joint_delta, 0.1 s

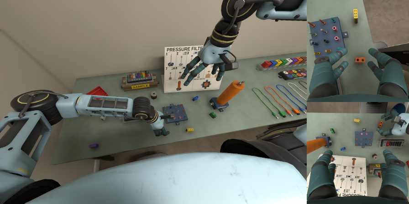R joints -15 127 31 123 -54 81 135, 372 -252 330, 0 0 -100, 0 100 0, 112, tips 19 -66 131, 19 66 131, -19 66 131, -19 -66 131. L joints 74 18 -103 114 -109 53 -95, 280 -105 87, -11 -45 -89, -97 24 0, 47, tips 19 32 131, 19 -31 131, -19 -33 131, -19 33 131. Torso joints 792. Base. Head -11 58. Camera 120 -15 617, 52 -10 -85, -19 -98 0

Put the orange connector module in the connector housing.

R499500500500500499500500 L485496490498481485503499t500500500i500500500m500500500r500500500 B500500500
